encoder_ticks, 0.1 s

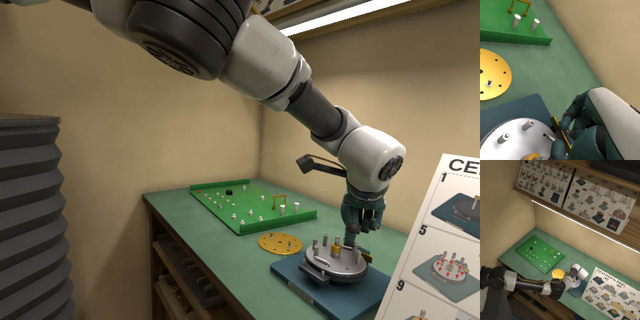R joints -17 72 65 106 -35 -40, 312 -686 65, -1 0 -100, 100 -5 -1, 5, tips 18 32 106, 18 62 108, 7 43 74, -10 41 66, -22 39 60. Torso joints 426. Base. Camera -238 -650 323, 92 34 -19, 36 -93 4
1850,2867,2783,3255,1654,1591,5,18,32,106,18,62,108,7,43,74,-10,41,66,-22,39,60,426,0,0,2048

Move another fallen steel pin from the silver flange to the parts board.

1872,2848,2769,3234,1643,1584,5,18,32,106,18,62,108,7,44,74,-10,41,66,-21,39,59,426,0,0,2048
